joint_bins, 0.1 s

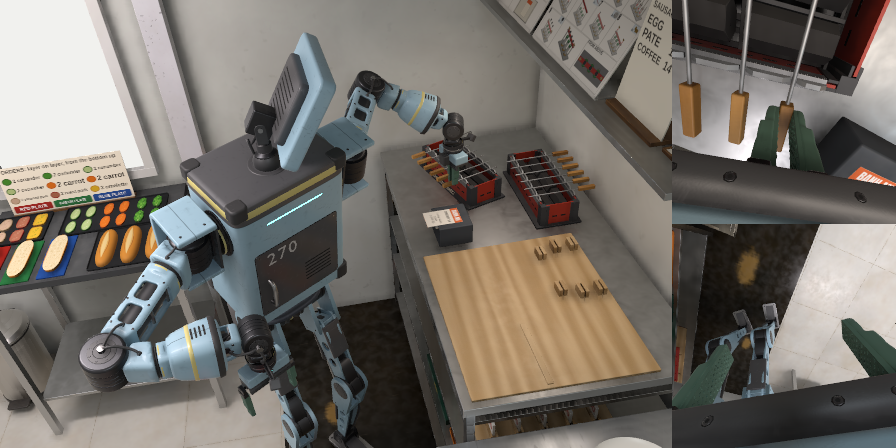R joints 86 67 -91 136 77 -85 70, 298 -269 134, 0 0 -100, 0 -100 0, 110. L joints 83 134 -109 97 99 -60 31, -20 709 101, -1 0 -100, 96 -29 -1, 12. Torso joints 511. Base. Camera 1204 -632 1337, -66 45 -61, 63 77 -12

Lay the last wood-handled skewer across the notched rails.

128 128 128 128 128 128 128 255 128 129 128 129 127 129 129 53 128 128 128 128
